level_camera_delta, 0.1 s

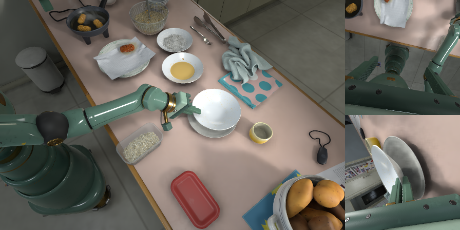R 95 645 394, 81 58 9, -58 81 -3, 4. L -332 274 511, 0 100 0, 58 0 -81, 110. Camera 697, 0 86 51, 100 -1 0

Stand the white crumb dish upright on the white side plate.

R499506499501500500496 L499500500
